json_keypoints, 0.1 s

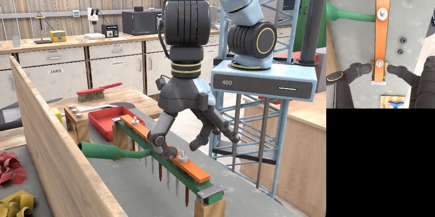R 664 -46 169, 0 0 -100, -82 57 0, 36, tips 0 -34 158, 30 121 160, 0 26 160, -30 125 157. Camera 1210 144 495, -85 -38 -36, -40 92 -1
{"arm": {"points": [664.0, -46.1, 289.0, 687.4, -61.8, 169.1, 641.2, -30.0, 169.0], "thumb": [0.0, -33.7, 158.3], "index": [30.3, 121.4, 160.0], "middle": [0.0, 25.7, 159.7], "ring": [-30.3, 124.7, 157.1]}}

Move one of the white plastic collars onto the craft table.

{"arm": {"points": [663.1, -46.5, 278.4, 686.4, -62.2, 158.5, 640.6, -30.6, 158.4], "thumb": [0.0, -30.8, 158.1], "index": [30.3, 124.4, 157.5], "middle": [0.0, 26.3, 160.0], "ring": [-30.3, 125.4, 156.9]}}
